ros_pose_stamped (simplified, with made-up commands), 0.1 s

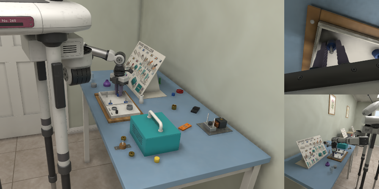R 556 199 865, 0 0 -100, 33 -94 0, 20. Base. Camera -89 -1033 1490, 50 76 -41, 85 -53 7
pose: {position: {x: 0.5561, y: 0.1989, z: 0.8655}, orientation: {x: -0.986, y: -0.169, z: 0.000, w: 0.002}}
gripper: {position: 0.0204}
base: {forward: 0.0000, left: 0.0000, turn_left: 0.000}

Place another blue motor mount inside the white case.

pose: {position: {x: 0.5560, y: 0.1989, z: 0.8653}, orientation: {x: -0.986, y: -0.169, z: 0.001, w: 0.002}}
gripper: {position: 0.0354}
base: {forward: -0.0001, left: 0.0001, turn_left: 0.000}
